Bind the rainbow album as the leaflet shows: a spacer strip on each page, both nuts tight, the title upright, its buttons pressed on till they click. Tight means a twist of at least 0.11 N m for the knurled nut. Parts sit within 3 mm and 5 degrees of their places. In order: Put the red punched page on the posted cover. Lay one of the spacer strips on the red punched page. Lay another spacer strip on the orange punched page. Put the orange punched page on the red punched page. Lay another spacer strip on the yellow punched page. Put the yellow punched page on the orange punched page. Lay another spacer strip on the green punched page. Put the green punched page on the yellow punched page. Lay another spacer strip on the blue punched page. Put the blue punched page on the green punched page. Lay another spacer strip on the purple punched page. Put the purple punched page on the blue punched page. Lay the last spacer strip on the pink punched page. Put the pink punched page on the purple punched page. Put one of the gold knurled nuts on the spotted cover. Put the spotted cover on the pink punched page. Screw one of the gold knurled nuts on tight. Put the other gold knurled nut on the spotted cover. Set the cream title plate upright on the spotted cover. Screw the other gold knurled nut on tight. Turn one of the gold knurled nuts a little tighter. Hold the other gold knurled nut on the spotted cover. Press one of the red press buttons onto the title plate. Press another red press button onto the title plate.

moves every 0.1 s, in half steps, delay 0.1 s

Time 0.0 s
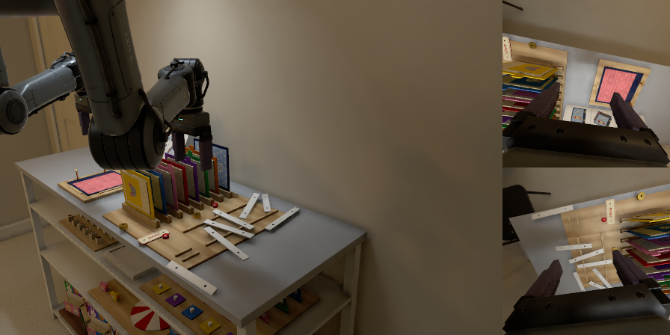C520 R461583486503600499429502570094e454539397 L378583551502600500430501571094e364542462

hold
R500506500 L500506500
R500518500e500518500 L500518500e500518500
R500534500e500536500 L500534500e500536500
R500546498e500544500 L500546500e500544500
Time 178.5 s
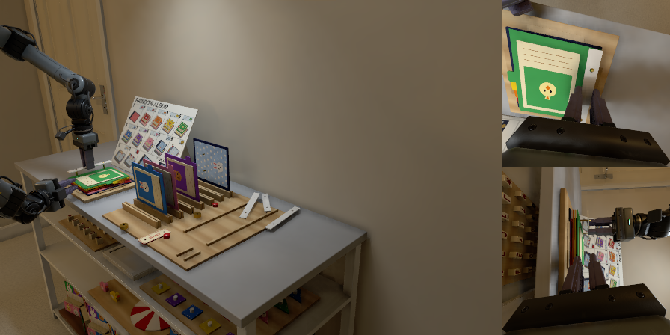C520 R348624565527505596487401509015e325553454 L347626602503600499429503570019e290516628

L500506500
L498506500
L500508500
L500510502
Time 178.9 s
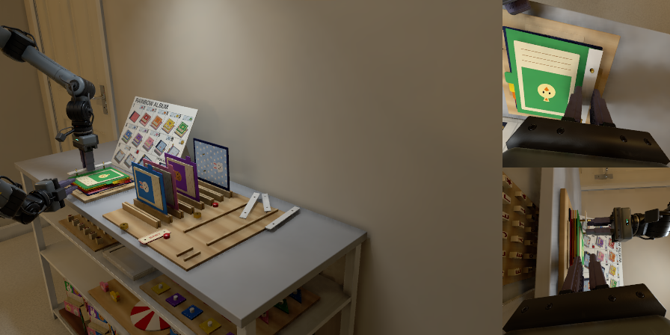C520 R348624565527505596487401509015e325553454 L347628602503600499429503570019e290517627

L500512500
L500510500
L500506500
L500504500
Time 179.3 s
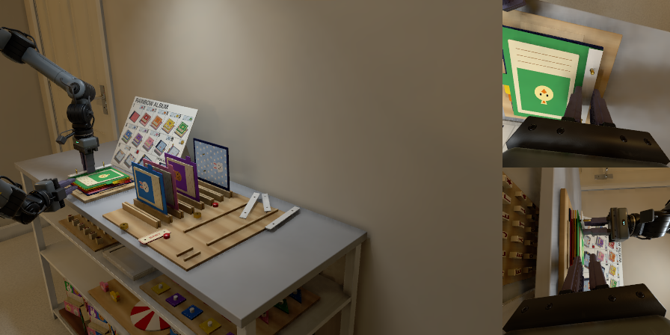C520 R348624565527505596487401509015e325553454 L347630602503600499429503570019e291518627

hold
hold
R504486496497496494500 L500500498500500500514
R509472491497492486504 L500498500500500500509
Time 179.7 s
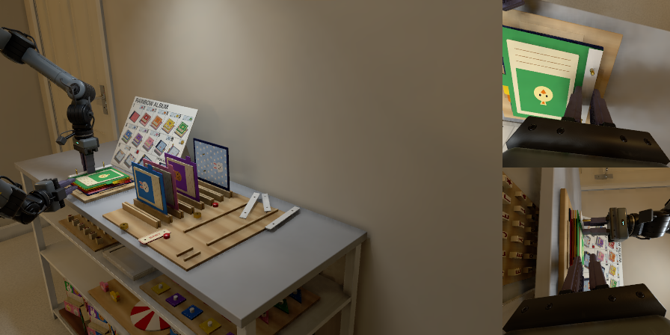C520 R349622565526505596485402510015e326553453 L347630602503600499429502570019e291519626

R515462487496488482500 L500488498
R517456487494486480500 L500474500
R517448485494486476500 L500464504500502500500
R515446483494484474500 L500460504500504502500
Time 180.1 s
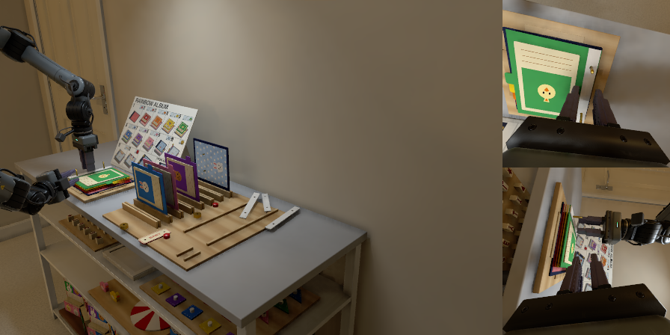C520 R352614562519506598471405511019e329551445 L347626601503600499429503571028e290517627

R515444483494482474500 L497460506500508502500
R519444482496484474500e550478448 L493464513500514502500
R521446484496484472500e552478453 L488470523500520502500
R523448486494484472504 L484474527500526502504
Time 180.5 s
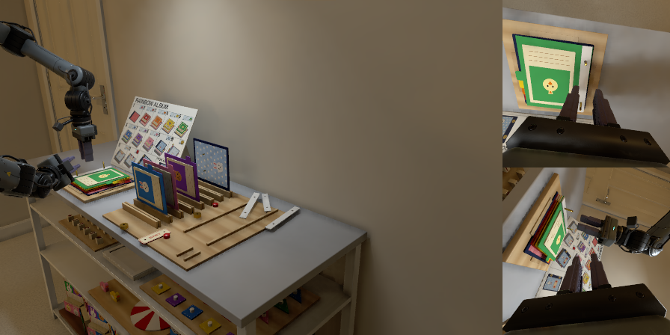C520 R356601557506508599449415510019e341545430 L346617605501600499437502578028e288511632

R529450489494484472500 L482478530502528504500e492470519
R534452493494482474500 L480482530502530504500e493470517
R540454497496482474500 L483482532500532504500
R544458498496484472500 L483482532500534504497
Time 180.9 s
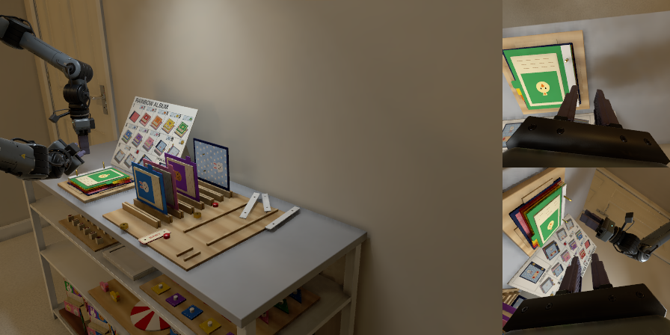C520 R363590555495513599431428506023e353540423 L342612612499600500457499590032e286505636

R546462500494484472500 L483484534500534504500
R546464502494482474500 L481486534500532502500
R548466502494484474500 L481484536502532502500
R548468502494484474500 L481484536502534504500
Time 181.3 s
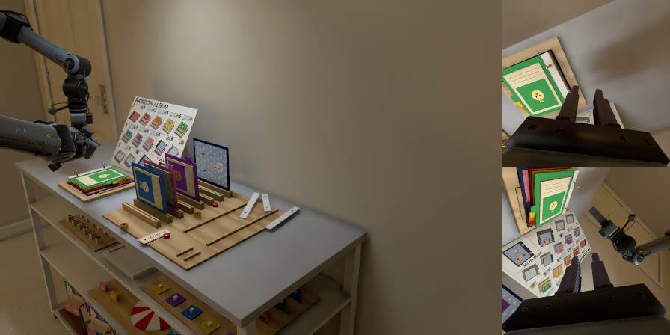C520 R372583556487519597419442500023e365537422 L338609618498600501479499598029e283502638

R550468502494484472500 L481484534500534504500
R552470502494484472500 L481482536500532504500
R548476500494482474500 L481482536502532504500e489472511
R548480500494482474500 L483484534502534504504e491472511
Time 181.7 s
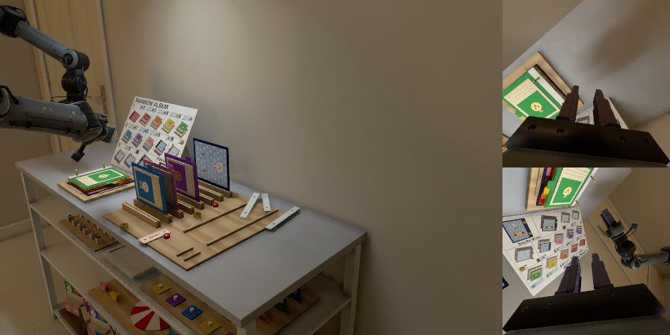C520 R384576555478528594408462490023e382529422 L333605628495600503508497600029e279495641

R548488500494484474500 L485484533500532502500e487476509
R544496500494484474500 L483484534500532502500
R540504499494484472500 L481484534502534504500
R540510497494484472500 L483486534502534504504
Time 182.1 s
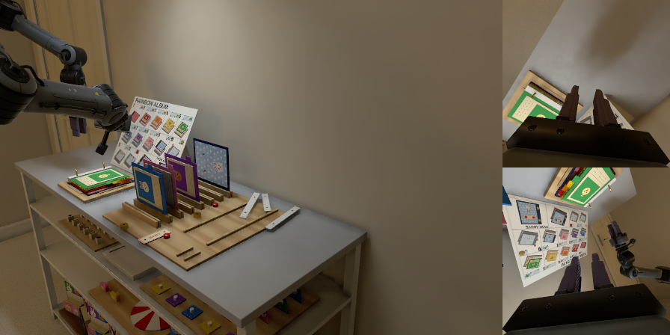C520 R394576555474538589404481480023e393524426 L330601635494600506534497594033e276490643

R536512497494484476500 L485482533500532504497
R532512499494486478500 L483480536500532504500
R526510500494488480500 L483482536502532502500
R520508498497492486500 L483484532502532502500
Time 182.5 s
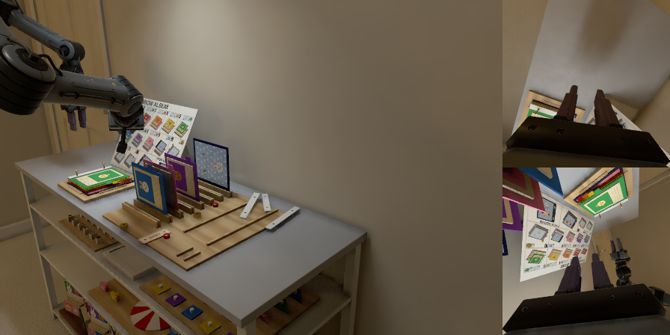C520 R402578555472546584405497470023e400522430 L326597643494599508557497582032e271485645

R514506499497494492500 L481482532500534504500
R508504497497496494500 L481482534500534504500
L483482536502532504500e484478503
L483484534502532504500e486478503
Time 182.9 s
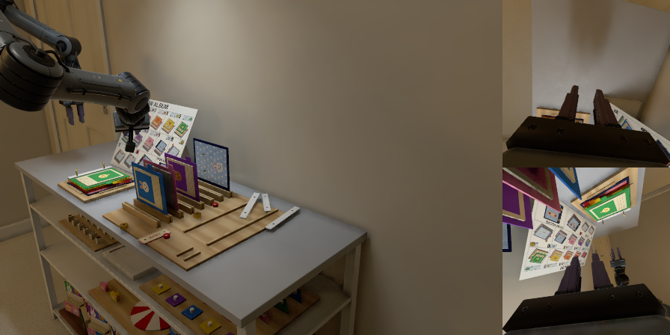C520 R404579554471549583406501467023e401521431 L322593651493599511576498565030e267481646

L485484535502532502500e482478504
L483484534500532502504
L483482536500534504500
L485484535502532504500e476490502
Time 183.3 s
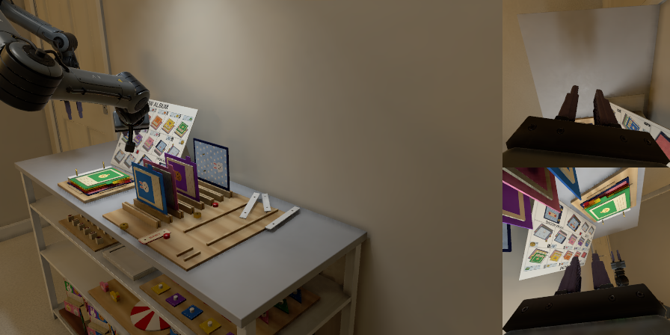C520 R404579554471548583406501467023e401521431 L319590658494599513590500543030e263477646

L487486531502530502500e470500501
R500500500 L484486527500528502500e472500500
L488488523500524502500
L492490519500518502500
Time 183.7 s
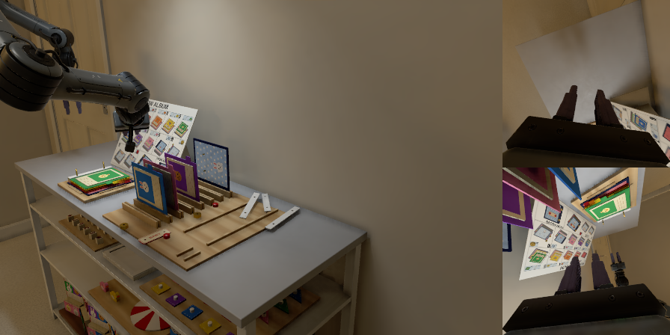C520 R404579554471548583406501467023e401521431 L316587665496599515597501523034e257476647

L493492513500512502500
L495496508502508500503
L496498504
L498500502500500500500
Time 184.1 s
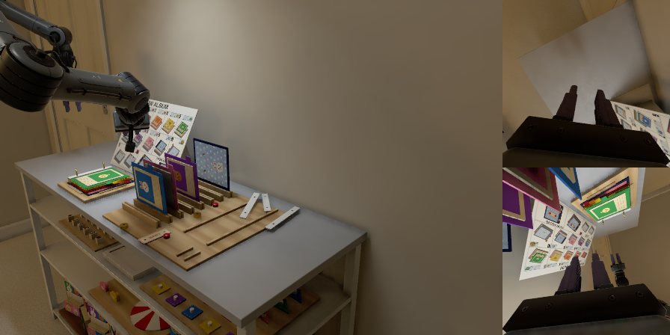C520 R404579554471548583406501467023e401521431 L315585667496599516599501516034e255475647

hold
L502500500500500500495
hold
hold
L500500500500500500505 B500498500
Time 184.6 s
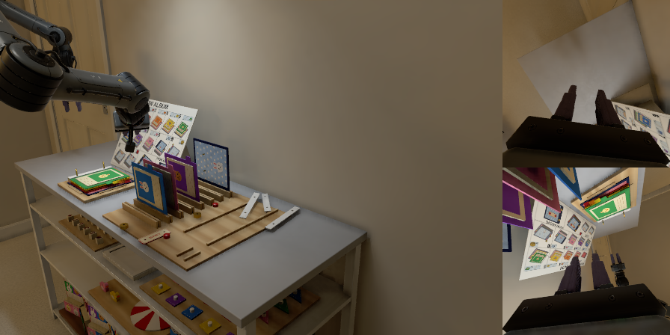C520 R404579554471548583406501467023e401521431 L315585667496599516599501516032e256475647

B500492500
B499483500
B499474500
B499466499
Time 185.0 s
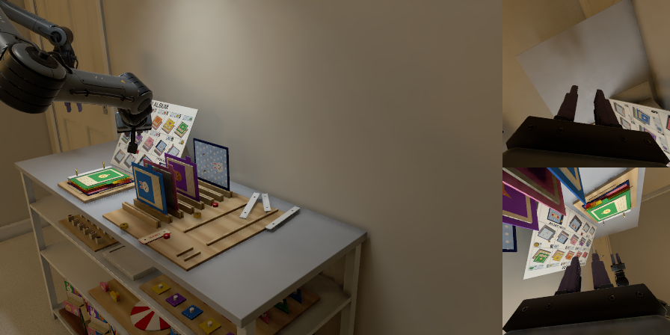C520 R409579549471548583406501467023e406521426 L320585662496599516599501516032e260475642

B498459499
B498452499
B498447499
B498442499
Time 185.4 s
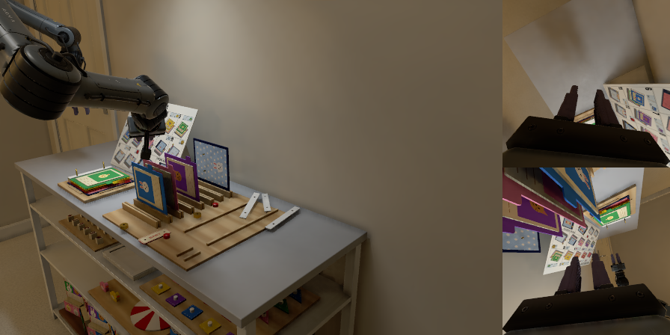C520 R421579536472548583406501467023e416521415 L332585649496599516599501516032e271475631

B498438499
B498434499
B497433499
B497432499
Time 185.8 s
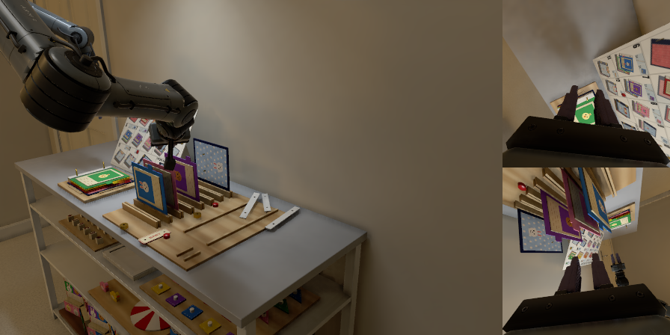C520 R444579512472548583405501467023e440521389 L355585625496599516599501516032e295475606

B498433499
B498434499
B498437499
B498441499
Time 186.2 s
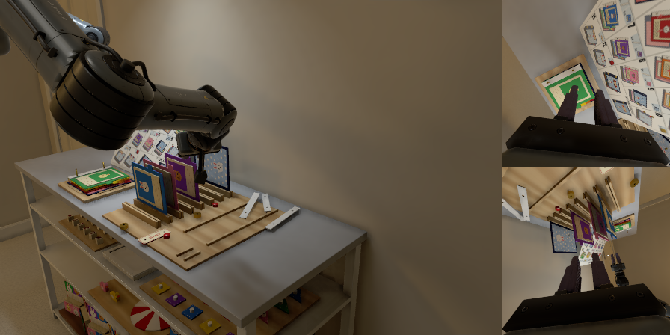C520 R464579490472549583405501468023e460521367 L376585604496599516599501515032e316475584

B498445499
B498451499
B498458500
B498465500
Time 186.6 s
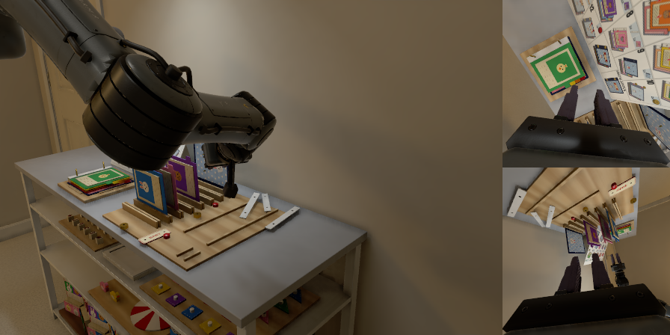C520 R480579473472549583405501468023e475521350 L392586587496599516599501515032e332475568

B499472500
B500480499
B500489499
B500495498
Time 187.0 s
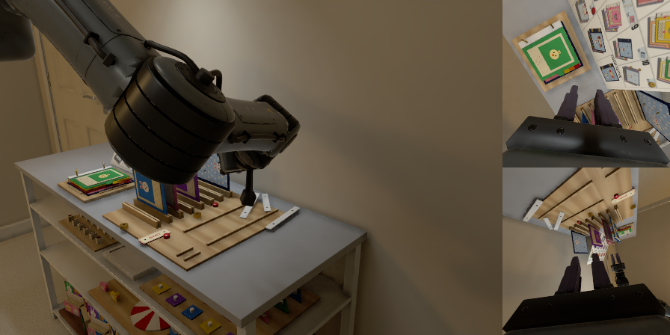C520 R486579467472549583405501468023e481521344 L399586580496599516599501515032e338475562

B502492488
B506482473
B509471458
B511462446
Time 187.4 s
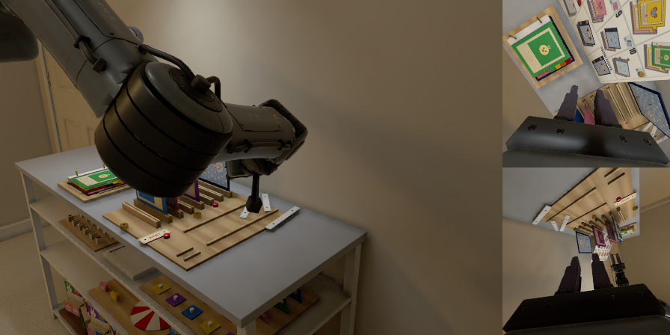C520 R495579455479548585403501475023e481521332 L417585575498599516600501507032e356475560

B513456438
B513453433
B513452432
B513455436
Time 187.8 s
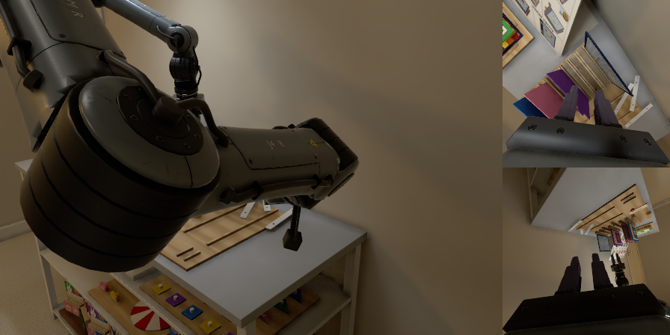C520 R517579419497549587400501496023e478521301 L465585552501599516599501487032e402475550

B512460443
B509468453
B506477466
B504488481
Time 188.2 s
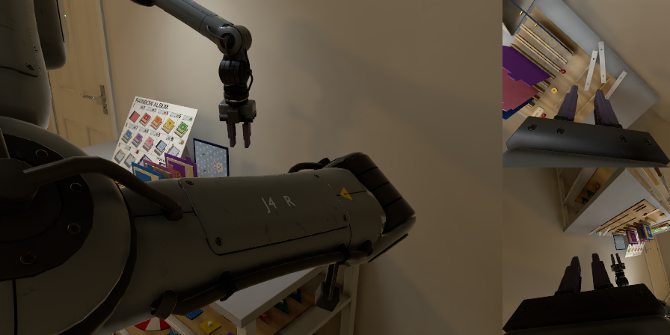C520 R528579389510549587401501510023e472521280 L496586529503599516596501472032e434475537

hold
hold
hold
hold
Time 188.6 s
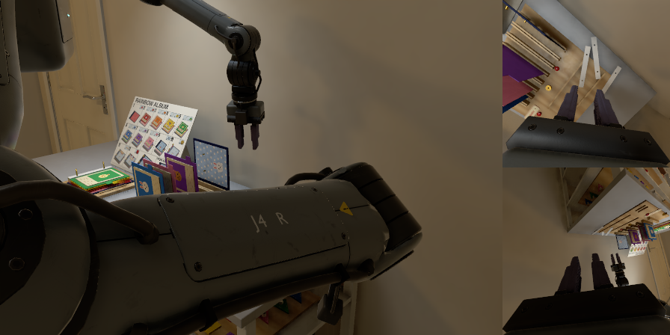C520 R528579389510548587401501511023e472521279 L497585529503599516596501472032e435475537

hold
hold
hold
L500520502498500502500
L498542504496500502503
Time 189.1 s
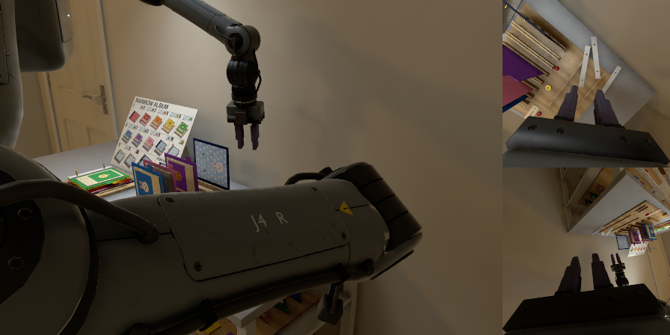C520 R528579388510548587401501511023e472521279 L498586529503599516596501471032e436476536

L496556502496500504500
L496562502496500504497
L496570502494500504500
L496574504495500506500
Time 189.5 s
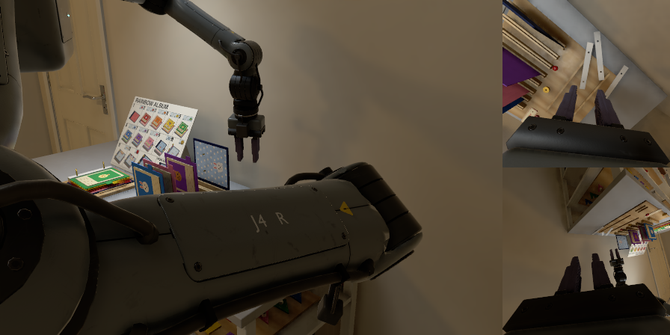C520 R528579388510549587401501512023e472521279 L497599529500599512596504471035e440484534

L498576504496500504500
L503574506496500504505
L501568506496498504500
L498560502
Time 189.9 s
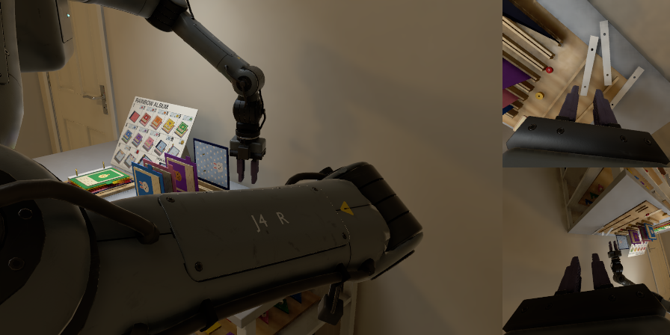C520 R528579388510549587401501512023e472521279 L497616530495599509596507471029e446495528

L494556503498500500500
L494550503
L500538502500500500503
L502530502500500500503
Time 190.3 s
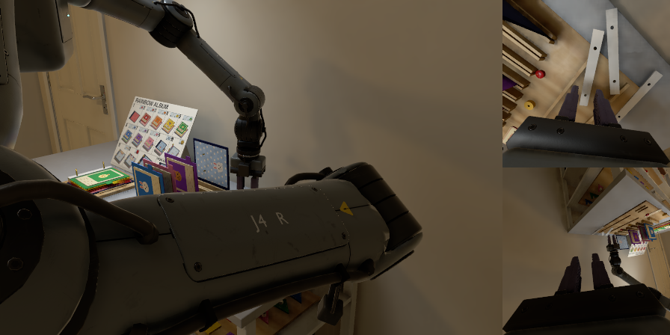C520 R528579388510549587401501512023e472521279 L496628531494600507596508472033e449503523

L500520502500500500495
L498510500
L500504500
L500502500500500500505
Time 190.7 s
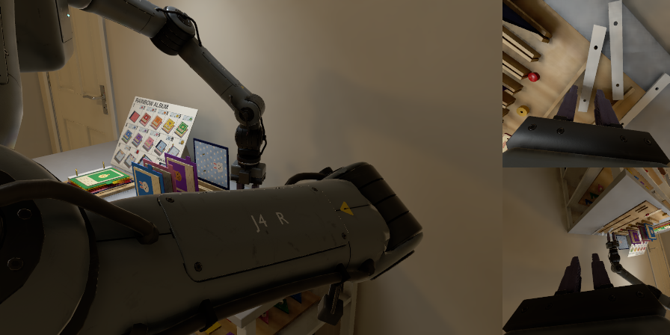C520 R528579388510548587401501512023e472521279 L496632531494600507596508472033e449505522

hold
L500500500
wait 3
L500502500
L500506502502500500500
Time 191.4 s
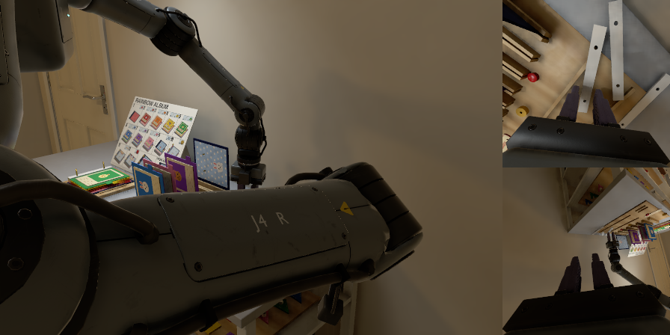C520 R528579388510548587401501512023e472521279 L496632531494600507596508472028e449505521

L502510502
L502512502
L500512502
L498510502
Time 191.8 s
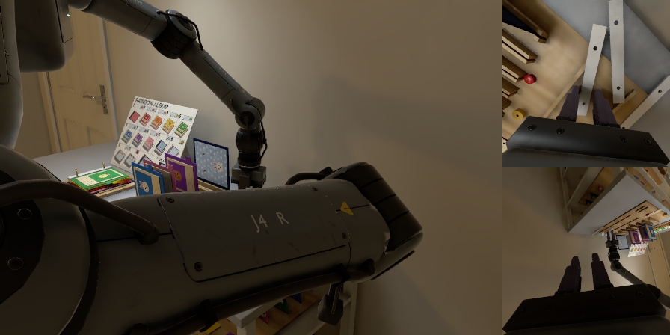C520 R528579388510549587401501512023e472521279 L496634532494599508596508472028e450507520

L498508502
L500506500
L502506500
L500500500
